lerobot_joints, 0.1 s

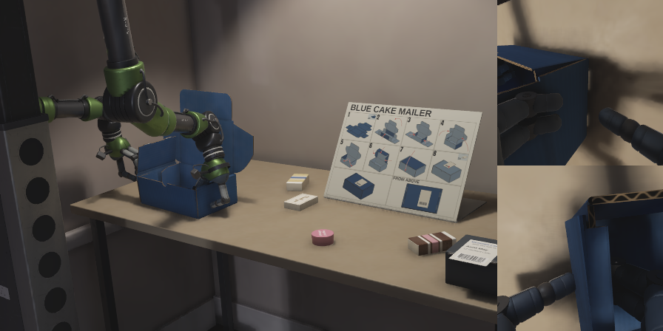R joints -11 -1 75 -25 -87 -73, 395 -172 800, -9 22 -97, 7 97 21, 4, tips 0 -11 128, 12 10 129, -12 10 129. L joints -5 -14 95 -3 -73 -86, 386 113 857, 9 -61 -79, 12 79 -60, 34, tips 0 26 130, 12 -24 130, -12 -25 130. Torso joints 798. Base. Camera -941 -1448 1423, 74 62 -26, 62 -78 -7
{"right_j1.pos": -11.5, "right_j2.pos": -1.4, "right_j3.pos": 75.1, "right_j4.pos": -25.3, "right_j5.pos": -86.9, "right_j6.pos": -73.0, "right_grip.pos": 3, "right_thumb_x.pos": 0.0, "right_thumb_y.pos": -10.9, "right_thumb_z.pos": 127.9, "right_index_x.pos": 11.5, "right_index_y.pos": 9.9, "right_index_z.pos": 129.2, "right_middle_x.pos": -11.5, "right_middle_y.pos": 10.0, "right_middle_z.pos": 129.3, "left_j1.pos": -5.4, "left_j2.pos": -14.0, "left_j3.pos": 94.7, "left_j4.pos": -3.1, "left_j5.pos": -72.5, "left_j6.pos": -86.3, "left_grip.pos": 27, "left_thumb_x.pos": 0.0, "left_thumb_y.pos": 26.5, "left_thumb_z.pos": 129.6, "left_index_x.pos": 11.5, "left_index_y.pos": -24.2, "left_index_z.pos": 130.4, "left_middle_x.pos": -11.5, "left_middle_y.pos": -24.7, "left_middle_z.pos": 130.4, "t1.pos": 798.1, "forward.pos": 0.0, "left.pos": 0.0, "turn_left.pos": 0.0}

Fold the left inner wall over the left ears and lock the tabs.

{"right_j1.pos": -11.5, "right_j2.pos": -1.3, "right_j3.pos": 74.7, "right_j4.pos": -25.2, "right_j5.pos": -86.7, "right_j6.pos": -72.9, "right_grip.pos": 0, "right_thumb_x.pos": 0.0, "right_thumb_y.pos": -0.8, "right_thumb_z.pos": 122.5, "right_index_x.pos": 11.5, "right_index_y.pos": 1.0, "right_index_z.pos": 124.4, "right_middle_x.pos": -11.5, "right_middle_y.pos": 1.1, "right_middle_z.pos": 124.5, "left_j1.pos": -12.5, "left_j2.pos": -13.6, "left_j3.pos": 97.5, "left_j4.pos": -4.2, "left_j5.pos": -76.9, "left_j6.pos": -79.2, "left_grip.pos": 27, "left_thumb_x.pos": 0.0, "left_thumb_y.pos": 26.6, "left_thumb_z.pos": 129.7, "left_index_x.pos": 11.5, "left_index_y.pos": -24.7, "left_index_z.pos": 130.4, "left_middle_x.pos": -11.5, "left_middle_y.pos": -24.8, "left_middle_z.pos": 130.5, "t1.pos": 797.9, "forward.pos": 0.0, "left.pos": 0.1, "turn_left.pos": 0.0}
